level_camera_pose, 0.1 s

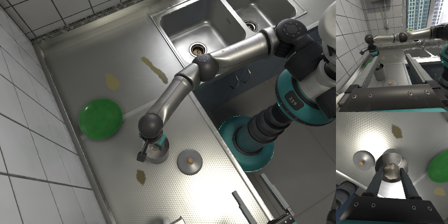R -48 876 204, 0 100 -1, -89 1 45, 45. L 221 662 40, -49 7 87, 87 1 49, 80. Camera 1831, 0 93 36, 100 0 0
R488719301500600499411501545045 L555666260451507587587501549080

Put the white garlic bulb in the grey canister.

R488727301500600499411501545035
